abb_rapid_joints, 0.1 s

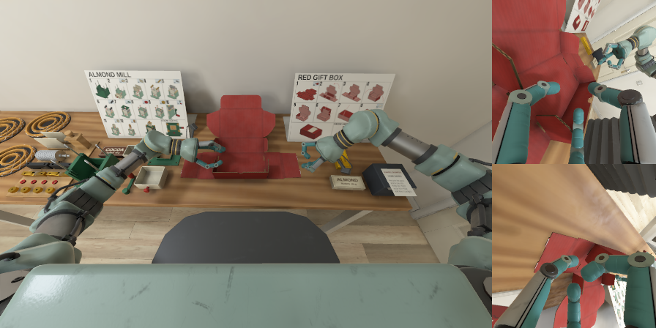R joints 55 58 -63 104 -109 84 104, 455 -229 92, 0 51 -86, 0 86 51, 9, tips 0 0 147, 17 9 109, -16 9 109. L joints 39 41 -49 84 -77 68 -101, 508 103 93, 7 -94 -34, -2 -35 94, 51, tips 0 33 147, 29 -17 147, -32 -9 146. Torso joints 412. Base. Head 0 55. Camera 95 -3 616, 57 0 -82, 0 -100 0
T_ROB_R: MoveAbsJ [55.1,57.6,-63.4,103.8,-109.0,84.2,103.8], vmax, fine, tool0;
T_ROB_R: g_MoveTo 9.4;
T_ROB_R: Set_thumb [0.0,-0.2,146.6];
T_ROB_R: Set_index [16.8,9.5,108.7];
T_ROB_R: Set_middle [-16.3,9.2,108.7];
T_ROB_L: MoveAbsJ [38.9,41.4,-49.1,83.9,-76.6,67.6,-100.7], vmax, fine, tool0;
T_ROB_L: g_MoveTo 50.6;
T_ROB_L: Set_thumb [0.0,33.3,146.8];
T_ROB_L: Set_index [29.0,-16.6,146.8];
T_ROB_L: Set_middle [-32.0,-9.0,146.4];
Set_torso [412.3];
Set_base [0.0,0.0,0.0];
Set_head [-0.1,55.1];

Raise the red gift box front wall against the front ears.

T_ROB_R: MoveAbsJ [55.5,57.4,-63.7,103.6,-109.4,84.6,103.9], vmax, fine, tool0;
T_ROB_R: g_MoveTo 9.9;
T_ROB_R: Set_thumb [0.0,-0.4,147.0];
T_ROB_R: Set_index [16.8,9.6,108.9];
T_ROB_R: Set_middle [-16.3,9.4,109.2];
T_ROB_L: MoveAbsJ [37.5,41.0,-48.7,82.9,-76.4,67.1,-103.7], vmax, fine, tool0;
T_ROB_L: g_MoveTo 64.8;
T_ROB_L: Set_thumb [0.0,33.3,146.9];
T_ROB_L: Set_index [29.4,-16.7,146.9];
T_ROB_L: Set_middle [-37.5,-40.5,145.9];
Set_base [-0.1,0.0,0.0];
